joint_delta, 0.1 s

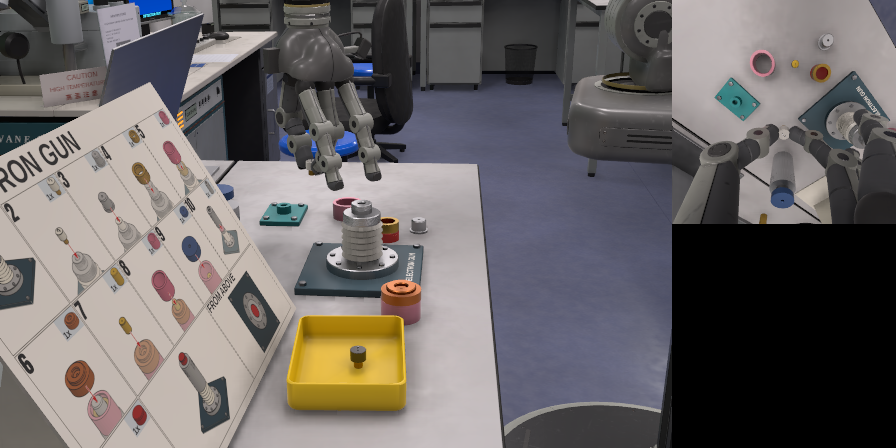R joints -11 37 44 93 -49 72 -100, 489 390 121, 0 0 -100, -80 60 0, 11, tips 0 -18 175, 30 99 174, 0 16 178, -30 99 175. Torso joints 737. Camera 109 1430 427, 30 -89 -34, -95 -31 -2

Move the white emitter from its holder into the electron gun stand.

R452494506491501519538489t500506497i500496502m500489495r500498501
